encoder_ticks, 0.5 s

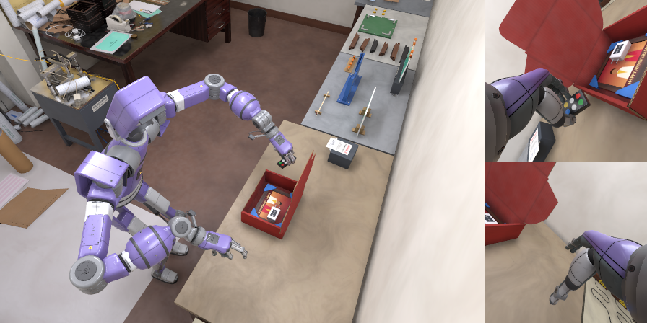R joints 97 76 -77 131 32 -60 64, 517 -257 168, 34 -5 -94, 94 8 33, 96, tips 15 -13 123, 24 105 124, 6 106 125, -10 40 66. L joints 110 58 -92 90 74 -32 -6, 646 255 142, 37 10 -93, -73 65 -22, 35, tips 15 -19 124, 24 -69 125, 7 -69 125, -10 -42 57. Torso joints 439. Base. Camera 676 -709 1269, -15 62 -77, 97 25 1
3149,2910,1167,3534,2413,1369,2776,96,15,-13,123,24,105,124,6,106,125,-10,40,66,3301,2713,1001,3077,2886,1683,1985,35,15,-19,124,24,-69,125,7,-69,125,-10,-42,57,439,0,0,2048

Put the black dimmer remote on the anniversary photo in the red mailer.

3150,2911,1167,3534,2414,1369,2775,96,15,-13,123,24,106,124,6,106,125,-10,40,67,3279,2597,1048,3204,2544,1453,2522,21,16,-34,122,23,-61,123,6,-62,123,-10,-42,56,439,0,0,2048
